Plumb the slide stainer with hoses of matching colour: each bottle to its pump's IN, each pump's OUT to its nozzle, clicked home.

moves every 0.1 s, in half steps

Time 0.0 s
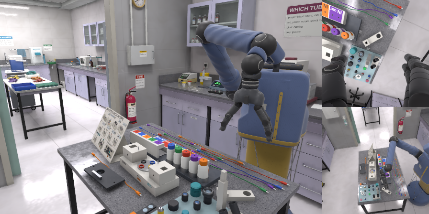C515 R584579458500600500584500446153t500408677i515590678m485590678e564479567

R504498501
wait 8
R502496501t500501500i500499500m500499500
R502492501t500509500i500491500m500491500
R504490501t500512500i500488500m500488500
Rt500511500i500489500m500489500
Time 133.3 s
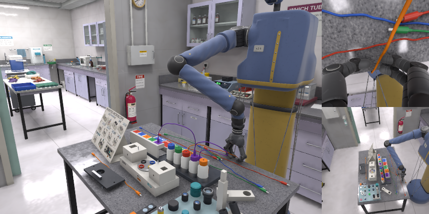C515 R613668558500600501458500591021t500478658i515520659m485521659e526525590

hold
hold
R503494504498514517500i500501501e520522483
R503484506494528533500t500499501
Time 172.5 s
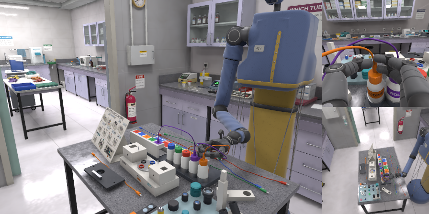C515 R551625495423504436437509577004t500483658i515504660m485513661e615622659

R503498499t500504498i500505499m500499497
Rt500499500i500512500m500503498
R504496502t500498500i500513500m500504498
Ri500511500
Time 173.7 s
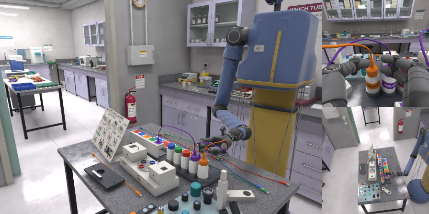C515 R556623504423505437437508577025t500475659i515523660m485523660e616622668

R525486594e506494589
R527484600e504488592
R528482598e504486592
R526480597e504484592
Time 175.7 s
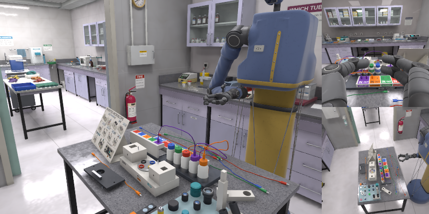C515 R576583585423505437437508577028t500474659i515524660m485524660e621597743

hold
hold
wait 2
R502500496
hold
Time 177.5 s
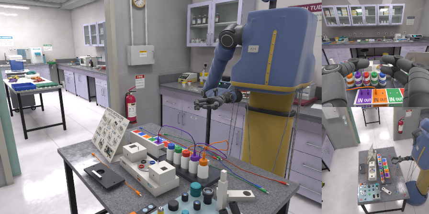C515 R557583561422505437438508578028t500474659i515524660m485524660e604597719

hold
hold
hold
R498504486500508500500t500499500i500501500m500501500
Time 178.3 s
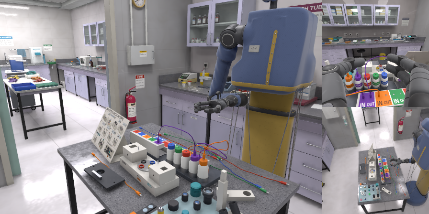C515 R557586551418505442443508582060t500459668i515541672m485541672e614607705

R478524425505466496500i500504507m500503507
R470522431509456491500i500504504m500504504e320452527
R471520438514456487500t500499502e323438530
R475514444516458486500t500500499e331426528
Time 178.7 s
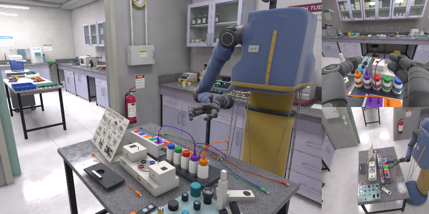C515 R551592536439514422422507562071t500453677i515546678m485546678e584601707

R476512450517460489500t500499500
R476510454519462489500t500499500
R475510458518464491500
R473510461520464492500
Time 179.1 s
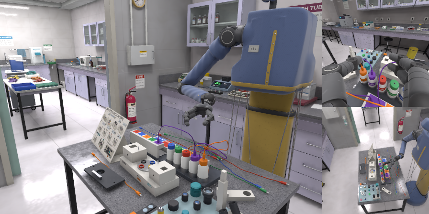C515 R546595525462527412409506541072t500452677i515546678m485546678e550583707

R473510466519466494500
R474508468519466494500
R474508468519466494500
R471506469520466497500
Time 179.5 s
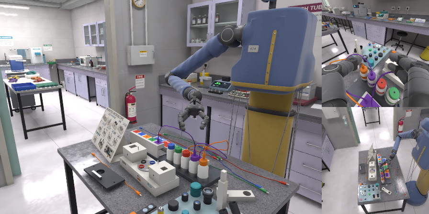C515 R539598517483540410402505520072t500452677i515546678m485546678e525563703

R466508469521464498500
R464508470521464498500
R464508470523462498500
R462510469524460501500
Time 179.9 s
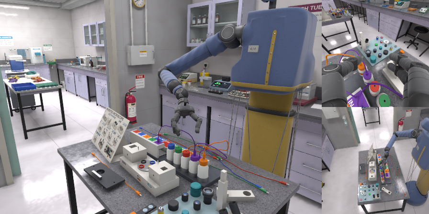C515 R532600510506553415400504495072t500452677i515546678m485546678e511551693

R459510466524460501500e445466422
R459508466523460503500
R457506466524458506500
R456508468524456510500
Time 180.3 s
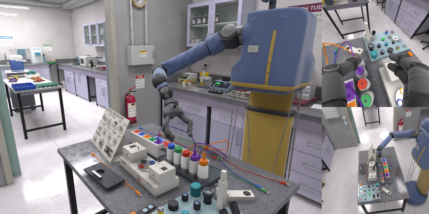C515 R522603503528566430406504466072t500452677i515546678m485546678e501546674

R456506468523458512500
R456508468523456512500
R455508470522454514500
R453508469522454518500
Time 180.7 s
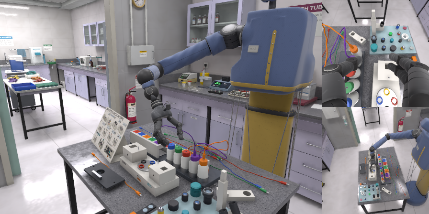C515 R512606497541578452422503438072t500452677i515546678m485546678e493540648

R450508470521452520500
R449508472519450521500
R451508473518448523500
R452508475514448525500e498430364
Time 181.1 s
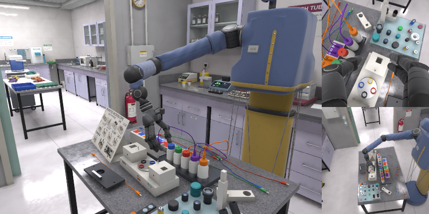C515 R501609491542588478449502414072t500452677i515546678m485546678e490529619

R454508476511448526500e501418372
R452508480510448528500e506408384
R451508482508448529500e509402390
R450508483503446529500e511400400
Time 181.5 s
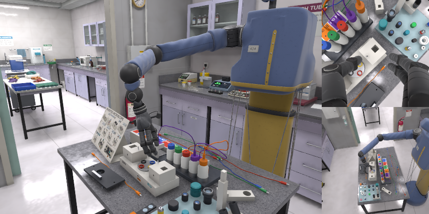C515 R489611487530595497485501401072t500452677i515546678m485546678e490510595

R452510484501444528500e517404410
R452510484500442527500e521412423
R453510487495442527500e517432441
R454510492493442523500e512462468
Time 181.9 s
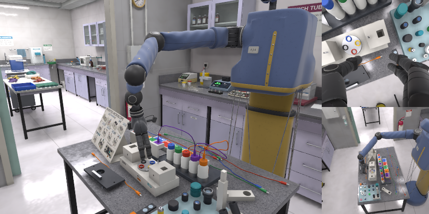C515 R477614484511599504528500404072t500452677i515546678m485546678e493492580

R457508491491440522500e507476481
R461520493491438518500
R461516489493436510500e508510484
R463518490495436504500
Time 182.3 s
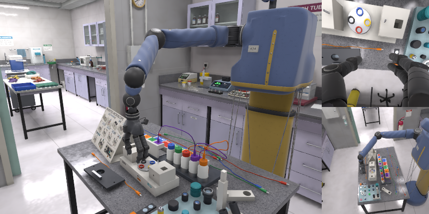C515 R467618482501600501569500428072t500452677i515546678m485546678e494488578

R466520492497434501500
R471520492499432502500
R477522493499432502500
R484526492499434502500
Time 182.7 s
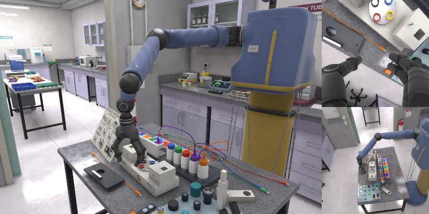C515 R461623480501600501596499471072t500452677i515546678m485546678e497489572

R487528491499434502500
R494532490499432502500e522532466
R500536491498432499500e520548474
R507544490498434499500e522550471
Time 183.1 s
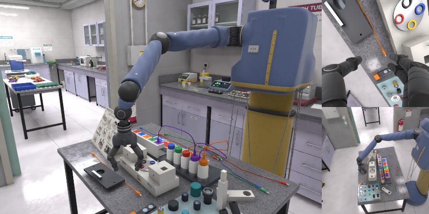C515 R459632478501600500598499521072t500452677i515546678m485546678e501493567

R513552489499434502500e526552466
R515556488499438502500e530558468
R518562491499446502500e529562470
R514554494499464502500
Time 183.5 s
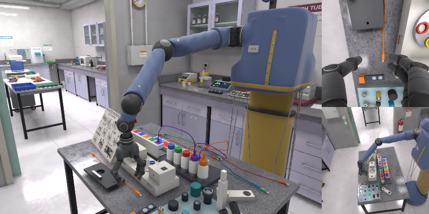C515 R461645475500600501580499560072t500452677i515546678m485546678e505503561

R510542498500484500500
R507528499
R506520501499500502500
R504508502
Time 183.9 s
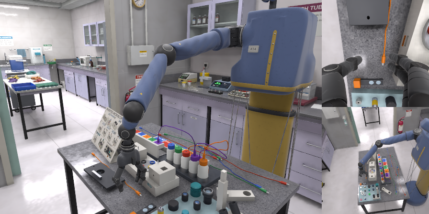C515 R462651475500600501577499563072t500452677i515546678m485546678e508509559

hold
hold
hold
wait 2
R505494503
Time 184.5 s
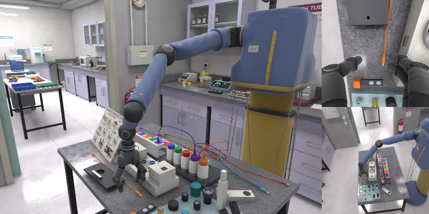C515 R462652475500600500578500563072t500452677i515546678m485546678e508509559

hold
hold
hold
R507502504494498508500
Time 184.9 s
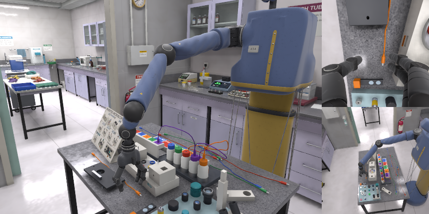C515 R462651475499600500577501563072t500452677i515546678m485546678e508509559

R512508506487498516500
R513516509483498520500
R512522506481498519500
R510526503487498511500
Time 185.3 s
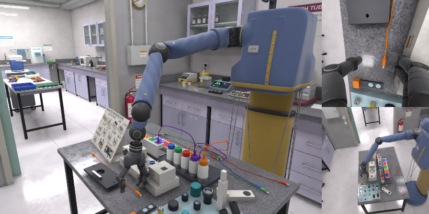C515 R464656476486598488575518563070t500452677i515546678m485543678e500507571

R508530502495500504500m500503500
R509530500i500501500m500505500
R508524502i500502500m500506500
R508514506m500507500
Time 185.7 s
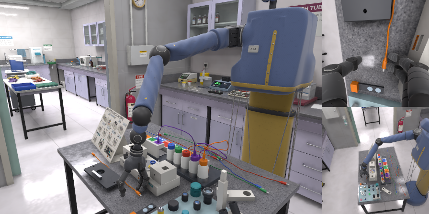C515 R464660475487598488575518563070t500452677i515545678m485543678e501511571

Rm500508501
Ri500503501
R504506505i500504501m500508501
Ri500505501m500509501
hold
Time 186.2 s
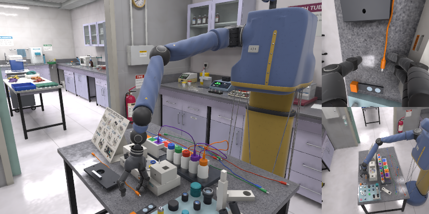C515 R464660475486598488575518563070t500452677i515544678m485544678e501511571

R503500504i500506501m500510501
R501496503
R494496495m500510500
R485496486i500504500
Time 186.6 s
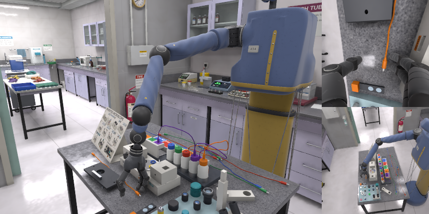C515 R463660474486598488575519563077t500452677i515550679m485552678e501511571

R477498479i500501500m500504500
R473500475i500498500m500499500
R473500475i500497500m500496500
R478500482i500496500m500494500
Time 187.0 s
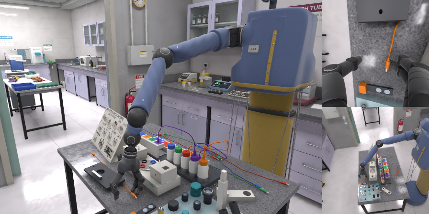C515 R457660469486598488575518563078t500452677i515548679m485555678e505514565

R489496490m500492500
R496494498t500504494i500496496m500496501
Rt500509489i500488483m500490493
R505494503t500511483i500488482m500488486
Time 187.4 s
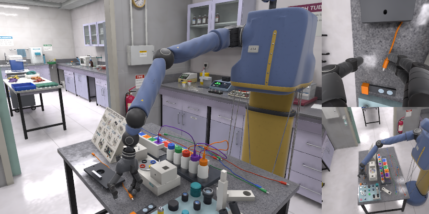C515 R456659468485598488575519563061t500458670i515538669m485545675e506514564

Rt500511487i500490487m500487484
R505496503501500498500t500508492i500491495m500489488
R506502505502500496500i500490499m500489494
R506506505505500496500i500494499m500490498
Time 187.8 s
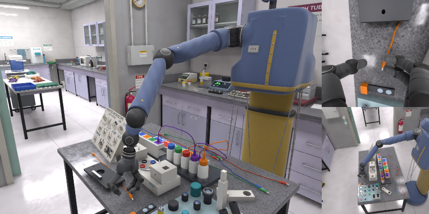C515 R456660469487599489575517563037t500469659i515527661m485530661e506514564

R507508504505500494500t500502499i500494499m500494499
R508506502505500496500t500505500m500495500
R509506505505500496500t500504500i500500499m500500499
R508506506505500494500t500506499i500498499m500497499
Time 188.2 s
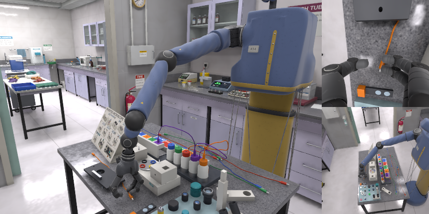C515 R457662470491599492576512564030t500473658i515524659m485525660e510517560

R508506506505500494500t500502500i500499500m500498500
R509504505505500496500t500502499i500497500m500497499e534538473
R508502506505500496500t500508496i500492497m500492497e534540473
R509504509505500494500t500501500i500499500m500499500
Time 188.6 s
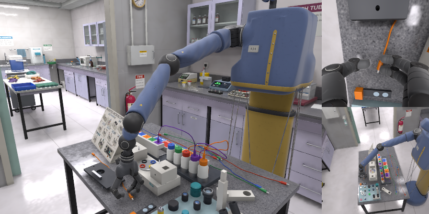C515 R458664471496600496576506564019t500478656i515519658m485520658e514522557

R510508507505500494500t500506499i500496499m500495499
R511510505505500496500t500497503i500504502m500503502
R512514508506500496500m500505504
R510518507m500508506
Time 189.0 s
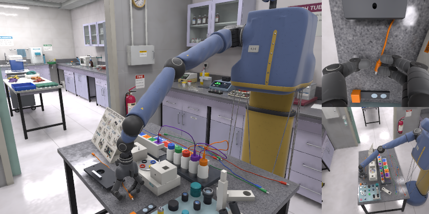C515 R459665472500600499576500565019t500477658i515520659m485516655e520526551

R511520505503500499500m500510507
R510522507i500503502m500511509
Ri500504502m500512510
Ri500505503m500513511
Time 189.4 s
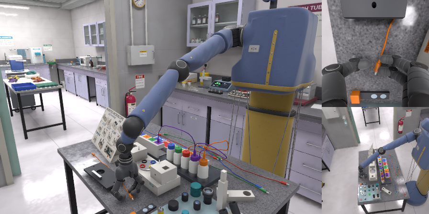C515 R459666472501600500576499564020t500476659i515520658m485516653e524529548

Rm500514511
R509520505i500506504m500516513
Ri500506504m500517513
Ri500506504m500518514
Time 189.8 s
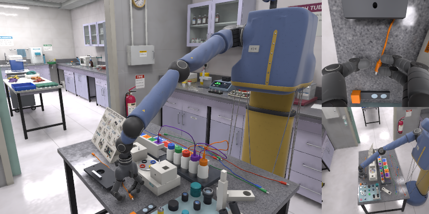C515 R459665471501600500576499565021t500476659i515521659m485518654e525530547

R512520508501502503500i500506504m500519515
R511510513501514503500m500521515
R512498515502524501500i500506504m500522516
R511502517500526500500i500502501m500522514
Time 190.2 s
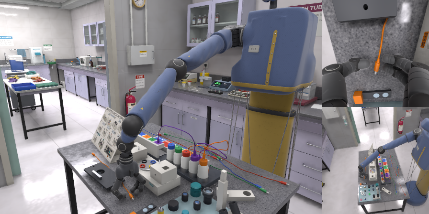C515 R460665473501600500583499555031t500476659i515526663m485532666e522528550

R510504516499524502500i500497498m500500499
Rm500496498
R509504509501506503500t500505500i500493498m500506496
Rt500504500i500494499m500504496
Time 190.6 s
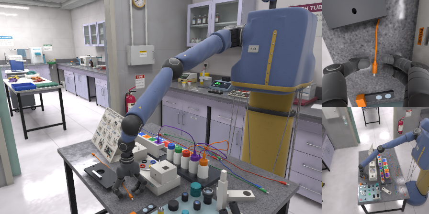C515 R461666474501600500588499547026t500478659i515522661m485531663e518527554

Rt500502500i500494499m500503497
Rt500501500i500495500m500499498
Rt500501500i500495500m500497499
Rt500502500i500495500m500494499
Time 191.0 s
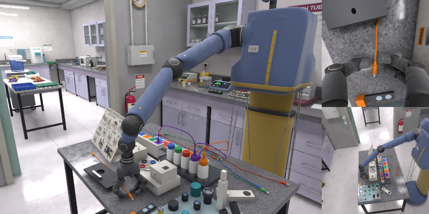C515 R461666474500600500588500547022t500480659i515515660m485532660e518527554

Rt500502500i500495500m500495500
Rt500502500i500495500m500495500
Rt500502500i500495500m500495500
Rt500503500i500495500m500495500
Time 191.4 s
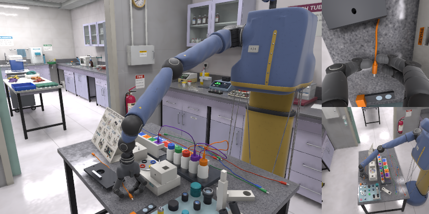C515 R461666474500600500588500547013t500482659i515510660m485525660e518527554

Ri500496500m500495500
Rt500503500i500495500m500495500
Rt500504500i500495500m500495500
Rm500495500
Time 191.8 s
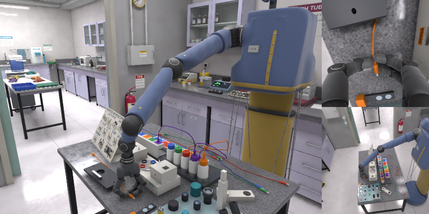C515 R461666474500600500588500547005t500486659i515505661m485520660e518527554

Rt500504499m500495500
Rt500500499m500499500
Rt500503498i500496498m500498499
Rt500504497m500497498
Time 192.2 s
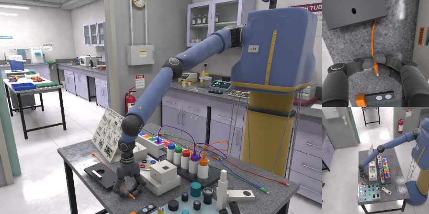C515 R461666474500600500588500547003t500486659i515504661m485518660e518527554

Rt500504498i500496498
R505492503
R505488503
R504482505
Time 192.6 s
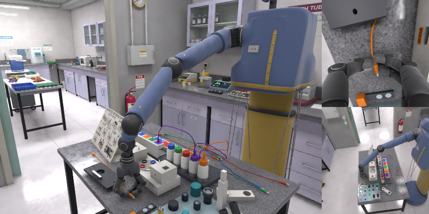C515 R461665474500600500588500547003t500486659i515504661m485518660e517526554

R504478505
R504474505
R504474505
R503476504
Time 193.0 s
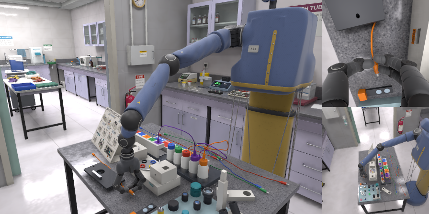C515 R461660474500600500588500547003t500486659i515504661m485518660e514522557

R504482502
hold
hold
hold
hold
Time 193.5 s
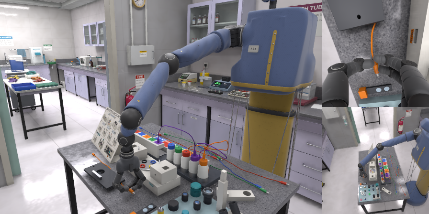C515 R461659474500600500588500547003t500486659i515504661m485518660e513521557

R496500495500488500500
R486506488500478500500
R485518486500474500500
R488524489499474502500
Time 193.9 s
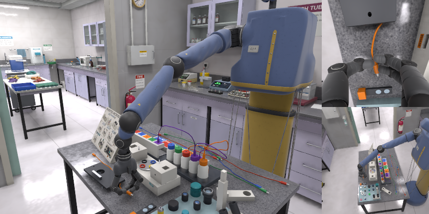C515 R458662472501600500581499558003t500486659i515504661m485518660e522527549

R496522491499482502500
R501516498m500498499
Rt500500499i500502499m500499500
R504498509t500494500i500511499m500502500
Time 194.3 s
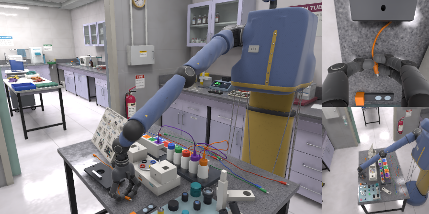C515 R456666470501600500576499565003t500486659i515504661m485518660e533536542

R507498508499500502500t500490501i500518499m500504500
Rt500490501m500505500
Rt500494499
hold
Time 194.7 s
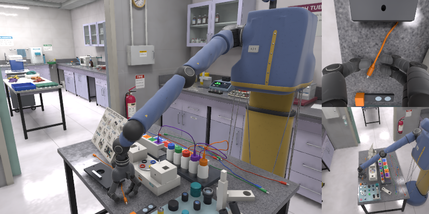C515 R456666470501600500576499565023t500477659i515521660m485522660e533536542

Rt500498500
Rt500500501
R508496506e495500504
R508498506t500501500e493498505
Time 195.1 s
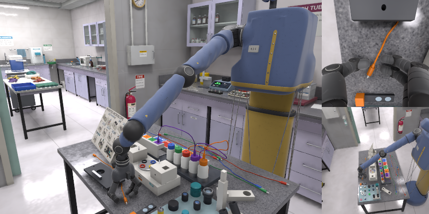C515 R456667470500600500576500565024t500476659i515522660m485523660e533536543

R510500507e495500506
R510502507e498504504
Re504510502
Ri500501501
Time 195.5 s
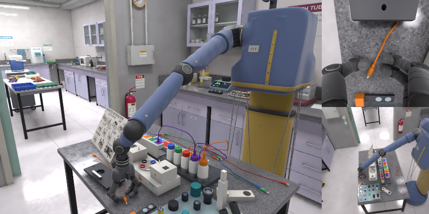C515 R456667470500600500576500565024t500476658i515522659m485523660e530533544

Rt500500501m500500501
hold
R510500507500502500500
R508496502500516500500e511514497
R508492497500532500500t500500501e520518492
R509492496500536500500i500501501e522520491
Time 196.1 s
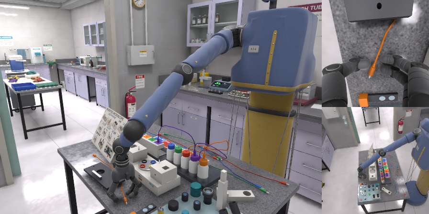C515 R456667469501600500583499555024t500477658i515522660m485523660e531533543

R508494497499532502500t500499501e516518495
R508498502499528502500e510516498
R510500503500526500500e506512501
R511500505500516500500e504508500
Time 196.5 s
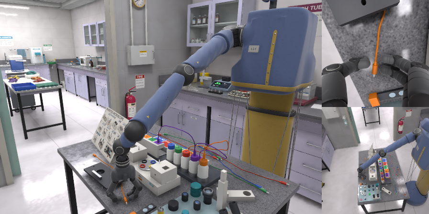C515 R456667468500600500593500536024t500476659i515523660m485523660e531533543

Rt500504500i500496500m500495500e504510502
Rt500505500i500495500
Rm500495500
R508500506t500503500i500495500m500495500
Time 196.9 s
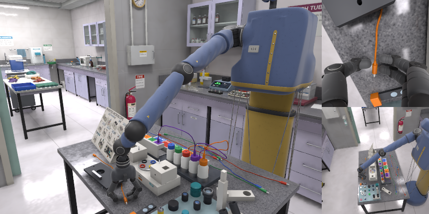C515 R456667468500600500594500533016t500480658i515519660m485518660e530532543

Rt500503500i500495500m500495500
Ri500495500m500495500
Rt500503500i500495500m500495500
Rt500500501i500495500m500495500
